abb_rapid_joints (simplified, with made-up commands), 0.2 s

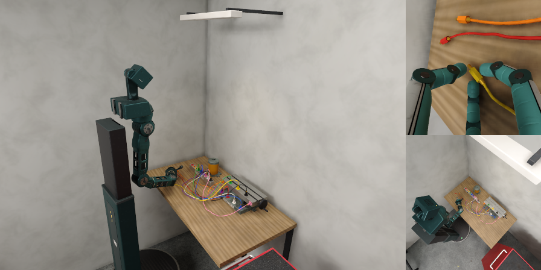R joints -4 -14 86 104 -56 67, 389 200 870, 42 65 -64, -35 -53 -77, 22, tips 0 -20 153, 17 10 152, -17 10 152. Torso joints 784. Base. Camera -559 -1319 1940, 59 71 -37, 77 -64 2
MoveAbsJ [-4.0,-14.0,85.5,103.8,-55.5,67.2], v10, fine, tool0;
g_MoveTo 22.3;
Set_thumb [0.0,-19.9,152.6];
Set_index [16.6,9.6,152.4];
Set_middle [-16.6,9.6,152.4];
Set_torso [783.8];
Set_base [0.0,0.0,0.0];

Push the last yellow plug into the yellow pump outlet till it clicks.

MoveAbsJ [-4.0,-13.9,85.0,104.0,-55.5,66.7], v20, fine, tool0;
g_MoveTo 23.2;
Set_thumb [0.0,-20.3,152.3];
Set_index [17.7,10.1,152.8];
Set_middle [-17.3,10.0,152.7];
